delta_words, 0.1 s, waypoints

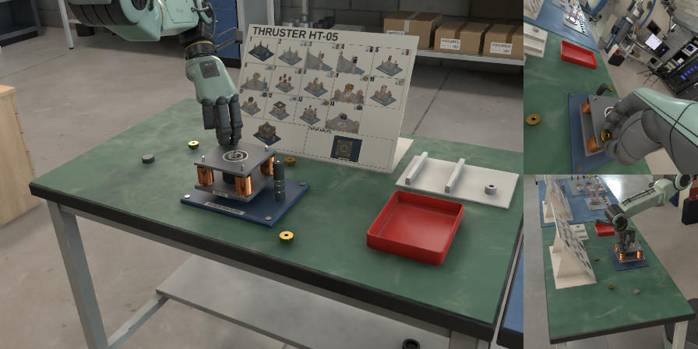R -99 456 1031, 1 100 0, 33 0 -94, 10, tips 13 42 147, 32 74 150, 8 68 147, -13 51 68. Base. Camera 565, -2 47 88, 100 5 0

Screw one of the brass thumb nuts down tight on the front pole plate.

R right 3 away 2 cw 8 close 10t517516495i497488496m500500500r500499501 B499500500
